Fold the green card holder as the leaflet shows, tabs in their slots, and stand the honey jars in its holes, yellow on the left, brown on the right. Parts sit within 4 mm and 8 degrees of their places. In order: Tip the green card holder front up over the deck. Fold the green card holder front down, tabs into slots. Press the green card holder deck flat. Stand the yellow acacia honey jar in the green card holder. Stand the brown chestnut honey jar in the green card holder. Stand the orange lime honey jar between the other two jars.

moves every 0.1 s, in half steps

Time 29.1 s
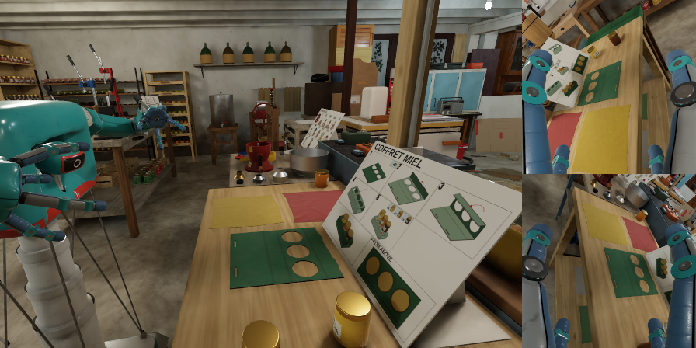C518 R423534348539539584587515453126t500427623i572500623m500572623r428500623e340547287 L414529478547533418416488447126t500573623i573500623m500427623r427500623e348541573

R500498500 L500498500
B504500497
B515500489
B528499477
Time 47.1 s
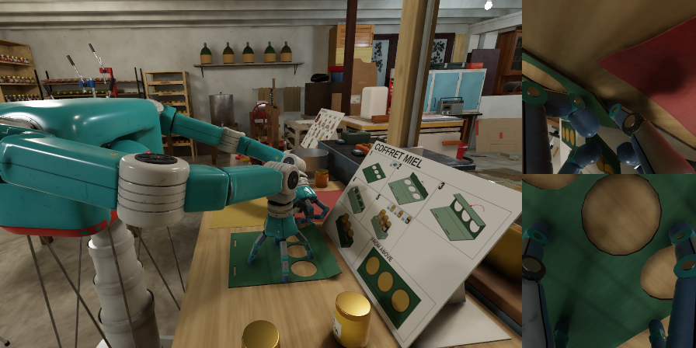C518 R509600393501600501507501400126t500426622i575500622m500574623r426500623e459533342 L535600429520572433505567574007t500501624i519500591m500481591r481500591e470547509

Rt500502501 L499492496
R497534497i494500502 L499484496
Ri494500502 L496478495496502501500t500497498
Rt500503502i494500503m500497501r503500502 L493474495490502500500
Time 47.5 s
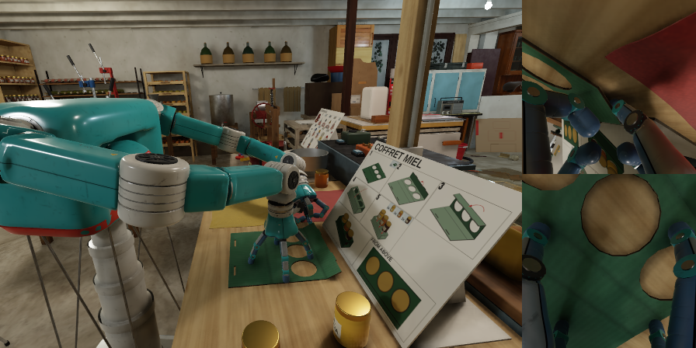C518 R509600393500600501507501400126t500426622i575500622m500574623r426500622e459533342 L535598429519571432505568573013t500508627i519500591m500481591r481500591e470547510

R495534497498500507500i493500503 L488476494486502498500
R495534497497502503500r504500502 L485476494483504498500
R495534497497502503500t500504502 L481478492487504500500t500486493
R496536495497502503500t500504501m500496501r506500502 L474482487t500485492
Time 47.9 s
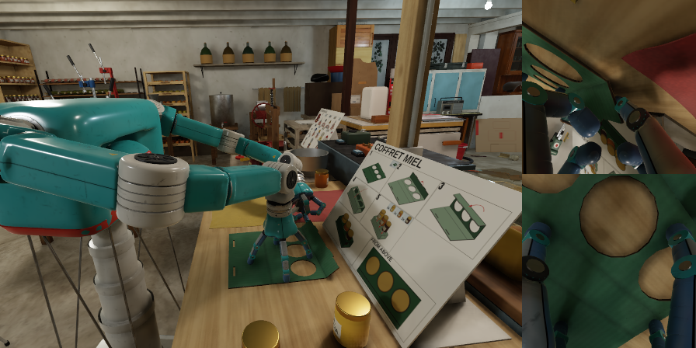C518 R509599393503600501509501400126t500426623i573500623m500574623r424500622e459532341 L532596429519564426507575566015t500509627i519500591m500481591r481500591e468550515

Ri494500502r507500502 L470486485497500500500t500484491
Rr509500503 L469490484t500483491
Rt500505502 L473494483t500483490
Rr511500504 Lt500484491
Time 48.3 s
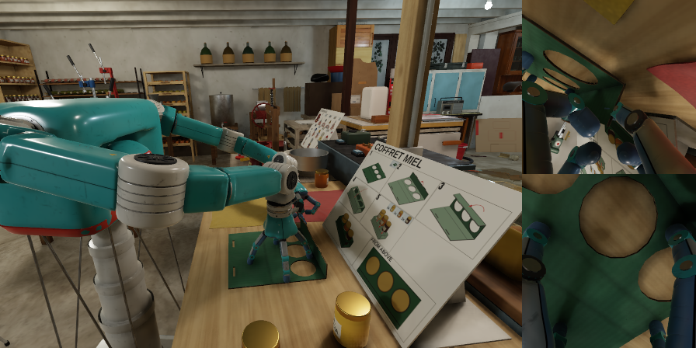C518 R509600393502600501509501400126t500426622i572500623m500574622r423500621e459533341 L528595428520564425507575566005t500500622i519500591m500481591r481500591e467549519

Rt500506502m500495502 L497496487t500486491
Rr512500505 L513496494
Rm500495503r513500505 L524500498t500494495
Rt500507503r514500506 L528506500
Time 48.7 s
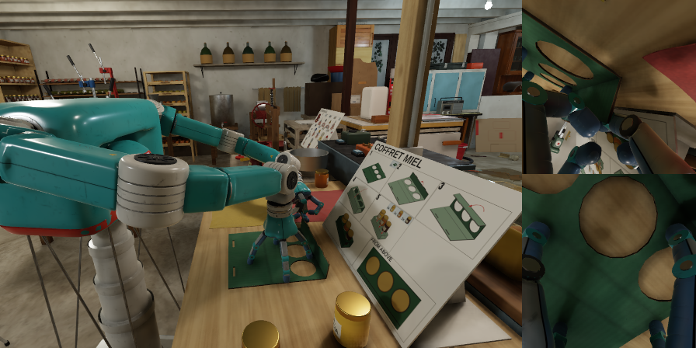C518 R509600393502600501509501400126t500426622i573500623m500574622r423500621e459533342 L531595428519564425507575566000t500490616i519500591m500481591r481500591e468549516

R495522497i495500503m500494503 L528512500t500499499
R496502495r515500506 L524514501t500501501
R496484495498504501500t500508503r515500505 L516510500t500502502
R497472497i495500502m500495502 Lt500504504
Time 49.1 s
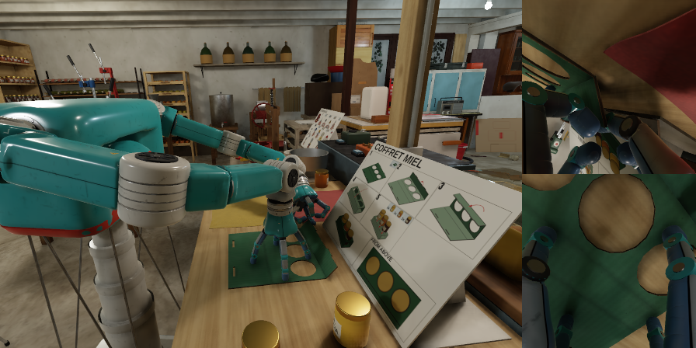C518 R508598393500600500508500400124t500432625i569500625m500569625r436500626e459532341 L536598428518564425507575566000t500490616i519500591m500481591r481500591e468551511

R489470499t500501500i499500500m500501500r505500501 L499498498500500500500t500507506
R473482499t500496498i503500498m500503498r493500497 Lt500509506
R460494499t500494498i504500498m500504498r490500497
R453498496i504500498r490500497
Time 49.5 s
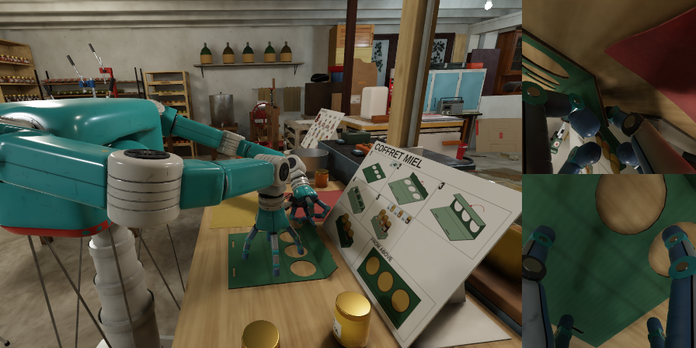C518 R502595392501600500507500400126t500429624i571500624m500571624r432500625e458529337 L536598427518564425507575565004t500499623i519500591m500481591r481500591e468551510

R456498497 Lt500502501
R465498498
R479504499 L498498501
R490516500
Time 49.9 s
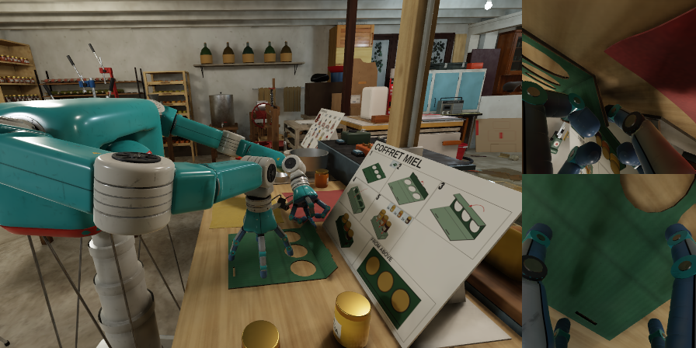C518 R496596392501600500507500400126t500427623i572500623m500572623r428500624e456529333 L536598428518564425507575565005t500500623i519500591m500481591r481500591e468551510

R496524501
R497528500
R499528498
R499528498
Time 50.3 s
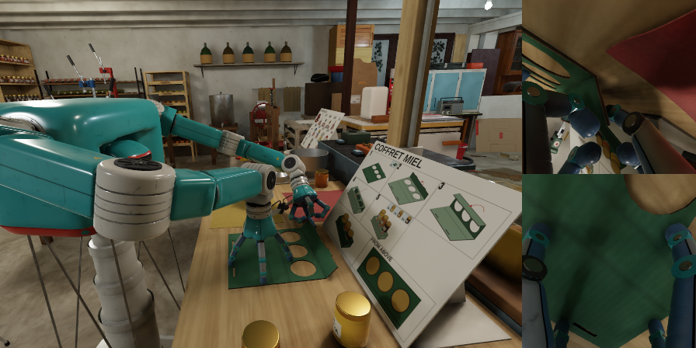C518 R496599392501600501507501400126t500427623i573500623m500573623r426500623e456532333 L535598428518564425507575565005t500500623i519500591m500481591r481500591e468550510

R499532498
R496534498
Rm500499501
R496532498r503500501
Rt500502500
Rt500502501m500498501
Rr504500502
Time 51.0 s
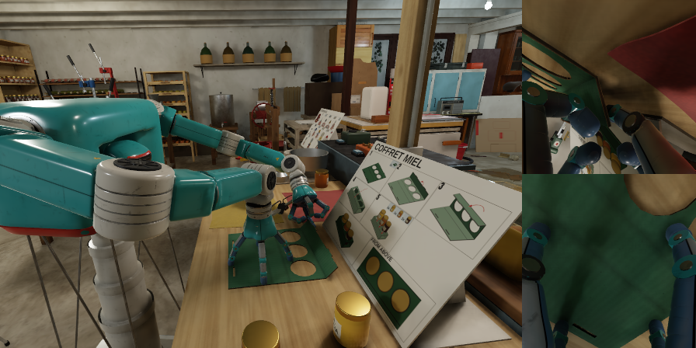C518 R496600392501600501507501400126t500426622i573500623m500574623r425500622e456532333 L535598428518563425507575565005t500500623i519500591m500481591r481500591e468551510

L506502501
Rt500503501m500497501
Rt500503501r505500502
hold
hold
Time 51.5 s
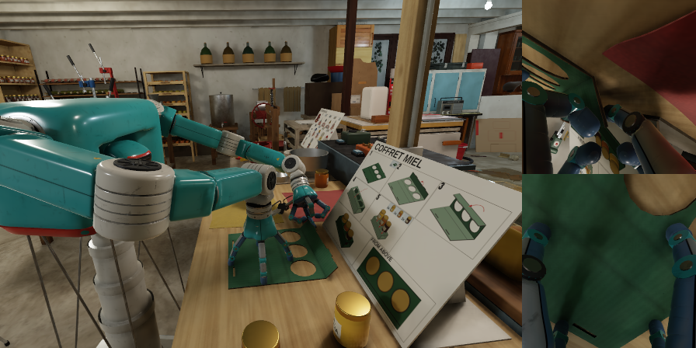C518 R496600392501600501507501400126t500426623i573500623m500574623r426500622e456532333 L536598428518563425507575565005t500500623i519500591m500481591r481500591e468551510

R496534498497500503500r506500503 L489494496
R496536498t500504502 L476488496
Rm500496502 L472486494506500501500
Rr507500503 L473486489513498503500
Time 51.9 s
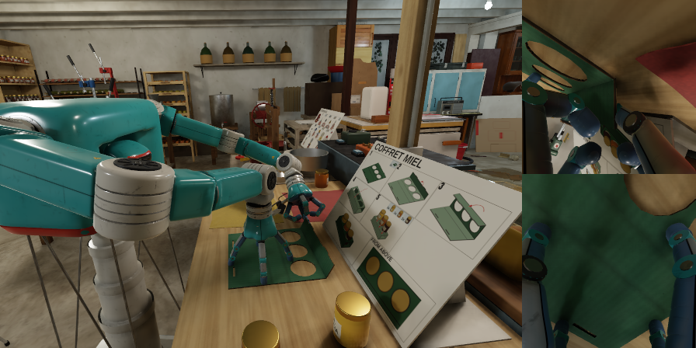C518 R496600392501600501507501400126t500426623i573500623m500574623r426500623e456532333 L531596427519566427507573568007t500501624i519500591m500481591r481500591e468549514

Ri499500501 L472490484518498506500
Rt500504502 L472494484520498509500t500498499
Rr508500503 L476496483522498518500
Rt500505502m500495502 L480498485523498525500t500496498
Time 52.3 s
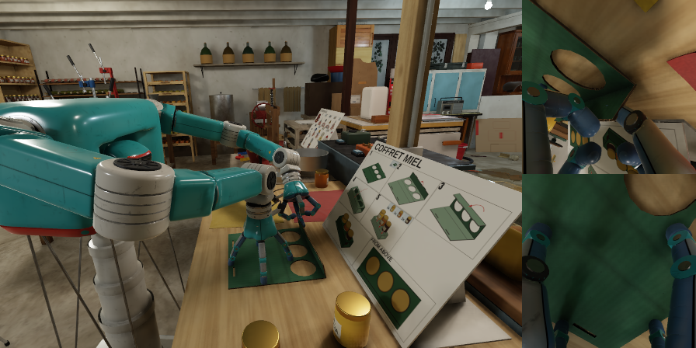C518 R496600392501600501508501400126t500427623i573500623m500574623r426500623e456532333 L527595426514578439499562578008t500502624i519500591m500481591r481500591e471542513

L482502487520498525500
Rr509500503 L480506488514500520500
L476512489507502512500t500496498
L474518490t500498499
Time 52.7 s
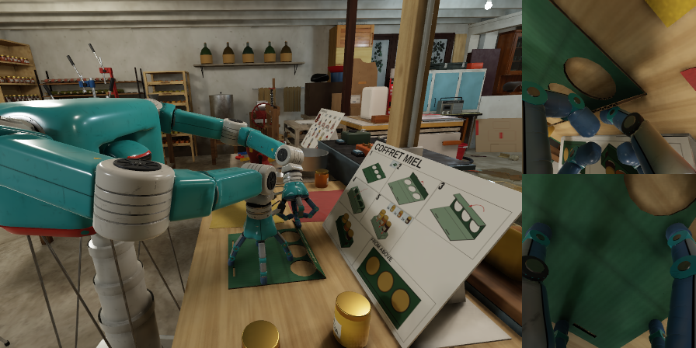C518 R496600392501600501508501400126t500427623i573500623m500574623r426500622e456532333 L523596425506584446493555583002t500496621i519500591m500481591r481500591e473539507

Rm500494502r510500503 L477524493
L482526494t500502501
L489520496
Rt500506502r511500504
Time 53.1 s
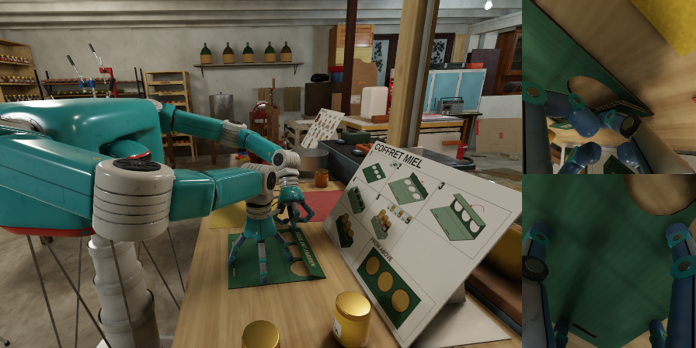C518 R496600392501600501508501400126t500427623i573500623m500574623r426500622e456532333 L521599424506584446493555583000t500493619i519500591m500481591r481500591e472540508

Rm500493503 L497508497t500505504
Ri498500501 Lt500506504
Rr512500505 Lt500507505
Rt500506502 Lt500509505
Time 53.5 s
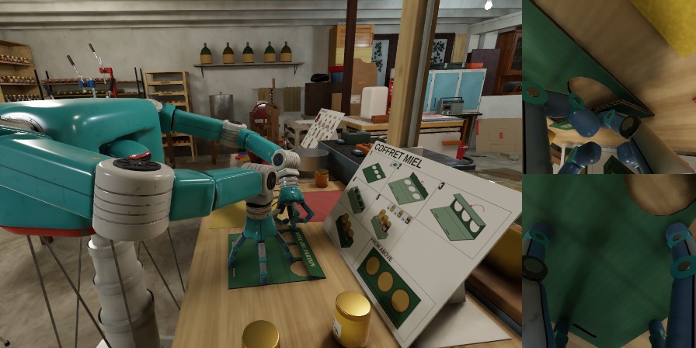C518 R496600392501600501508501400126t500427623i573500623m500574623r426500622e456532333 L521599424506584446493555583000t500493619i519500591m500481591r481500591e472540508

Lt500510506
Rm500492503 Lt500510506
Rt500507502r513500505 Lt500511506
Lt500512506
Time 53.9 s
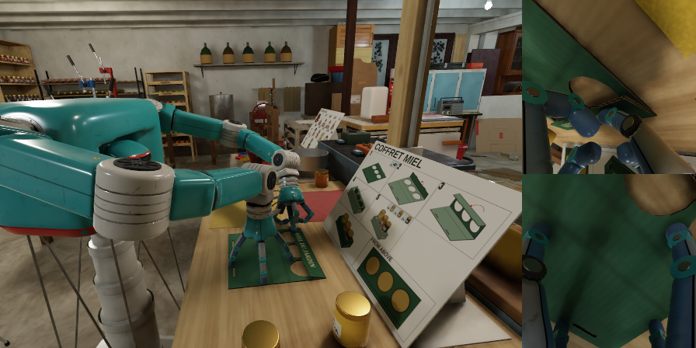C518 R496600392501600501508501400126t500427623i573500623m500574623r426500623e456532333 L520599424506584446493555583001t500496621i519500591m500481591r481500591e472540508

hold
Rm500492503 Lt500512506
Rr514500504 Lt500513506
Lt500513506
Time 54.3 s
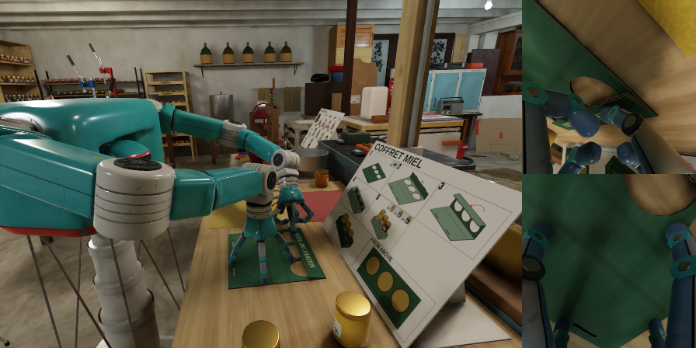C518 R496600392501600501508501400126t500427623i573500623m500573623r426500623e456532334 L520599424506584445493555583004t500499623i519500591m500481591r481500591e472540508

Rm500492503 Lt500513506
Ri497500500
Rt500508503m500491503 L505500503t500513505
Rr515500504 L515484506
Ri497500501 L529474507501498502500
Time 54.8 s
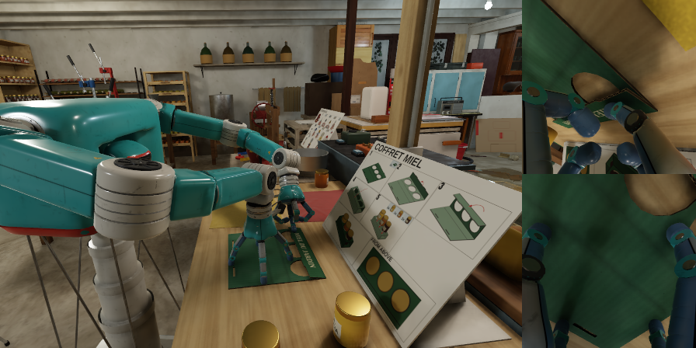C518 R496600392501600501508501400126t500427623i573500622m500573623r426500623e456532334 L521598424505584445493555583008t500503624i519500591m500481591r481500591e472539508

L541476506t500509504
Ri497500502r515500505 L542480507t500504502
L536476510t500501501
R497526497m500490504 L524470514499494506500t500493497
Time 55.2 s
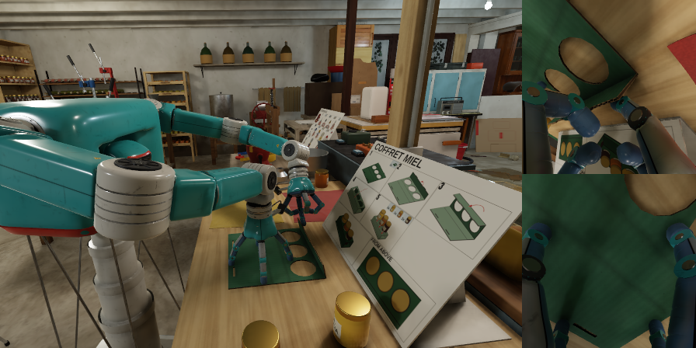C518 R496600392500600501507501400126t500427623i573500623m500574623r427500623e456532334 L529592426505584446492554584017t500511628i519500591m500481591r481500591e473536503

R497504497t500508504i496500502 L511474517498482514500t500490496
R499480498498506501500 L502480519496468524500t500491496
R498462501503516497500 L496486514494458531500
R501454507507528492500t500500499i501500500m500501500r498500500 L492492512494454533500
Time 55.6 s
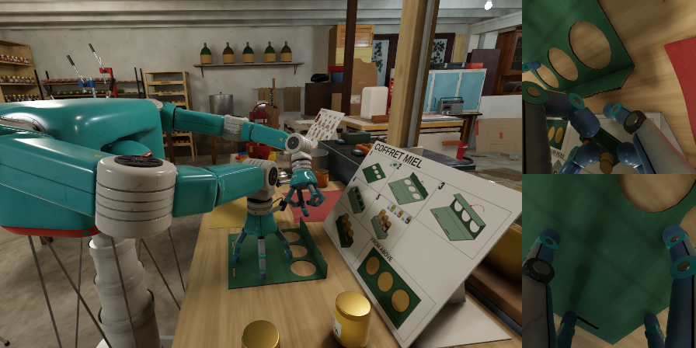C518 R496596392500600501502501400118t500434626i570500624m500565626r440500627e456530332 L530588429503583445465553577007t500501624i519500591m500481591r481500591e474534507

R502466512511544488500t500495497i502500499m500506497r490500497 L492498512494452533500
R503480513511550488500t500493497m500507497r488500496 L493500511494456531500
R500490510510540490500 L494500505494468525500t500499500e499494511
R499494508509530492500m500504499r495500498 L493500503497476518500e505466506
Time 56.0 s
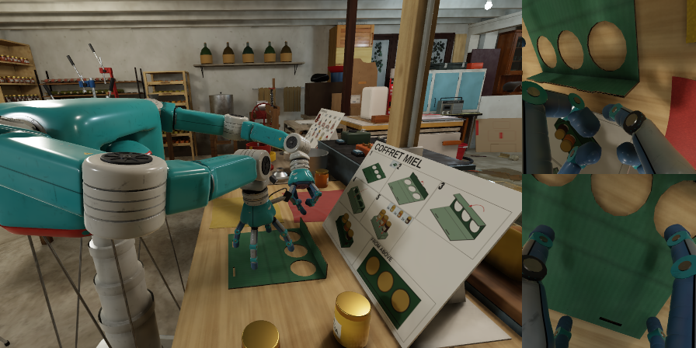C518 R497591395510599508471510405126t500428624i572500623m500571624r430500624e455529329 L529588431502581442432544559006t500500623i519500591m500481591r481500591e473534510

R501494507508528494500i501500500r497500499 L494498502497478515500e510436497
R501494507507530492500 L495498504495476517500e510428490
R502494512510540490500 L495498507495468522500e506428482
R503494513513550487500 L492500509494460531500e501432479
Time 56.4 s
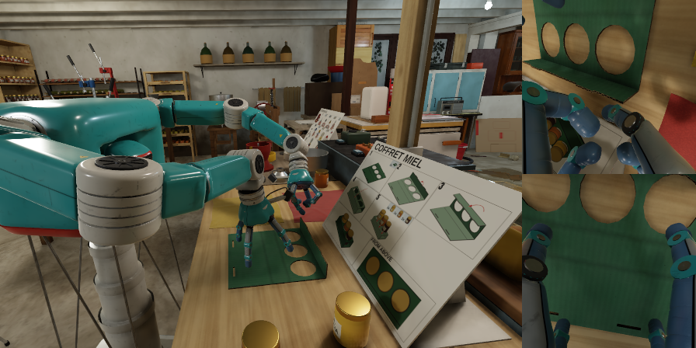C518 R498590397518598511449518416126t500427623i573500623m500573623r427500623e454530328 L528588432503580440416535543005t500500623i519500591m500481591r481500591e475519508

R501492514514556486500 L493500511494456533500e500440472
R501492517516560487500e497508497 L493502511494454533500e499450470
R504490517516560487500e501518507 L492500509494454533500e497456471
R504490517514560486500 L492500509492456532500e498466468
